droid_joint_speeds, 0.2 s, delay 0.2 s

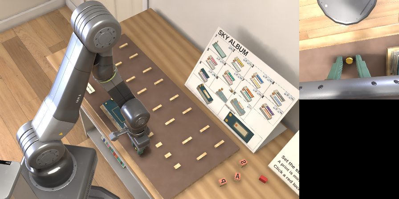R joints 49 41 121 1 18 0, 213 -273 31, 0 1 -100, 76 65 0, 30. Torso joints 473. Base. Camera -429 -420 1208, 59 9 -80, 15 -99 0

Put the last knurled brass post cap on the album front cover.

[0.00, -0.01, 0.00, 0.00, 0.01, 0.00, 0.92, 0.000, 0.000, 0.000, 0.00]
